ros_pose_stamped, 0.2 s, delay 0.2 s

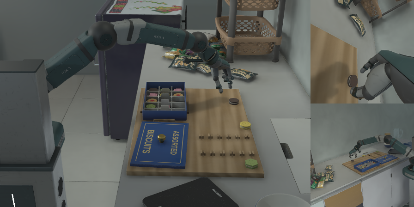R 345 -701 82, -24 -25 -94, 74 -68 -1, 28, tips 15 17 124, 15 77 126, 7 43 74. Base. Camera -1228 -470 783, 90 3 -44, 2 -100 -1
pose: {position: {x: 0.3452, y: -0.7012, z: 0.0815}, orientation: {x: 0.901, y: 0.397, z: -0.163, w: 0.069}}
gripper: {position: 0.0276}
thumb: {thumb_x: 0.0150, thumb_y: 0.0173, thumb_z: 0.1238}
index: {index_x: 0.0152, index_y: 0.0766, index_z: 0.1257}
middle: {middle_x: 0.0066, middle_y: 0.0433, middle_z: 0.0743}
base: {forward: 0.0000, left: 0.0000, turn_left: 0.000}

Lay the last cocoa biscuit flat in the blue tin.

pose: {position: {x: 0.3390, y: -0.7360, z: 0.0808}, orientation: {x: 0.902, y: 0.392, z: -0.168, w: 0.072}}
gripper: {position: 0.0282}
thumb: {thumb_x: 0.0152, thumb_y: 0.0171, thumb_z: 0.1239}
index: {index_x: 0.0152, index_y: 0.0773, index_z: 0.1249}
middle: {middle_x: 0.0066, middle_y: 0.0433, middle_z: 0.0746}
base: {forward: -0.0001, left: 0.0000, turn_left: 0.001}
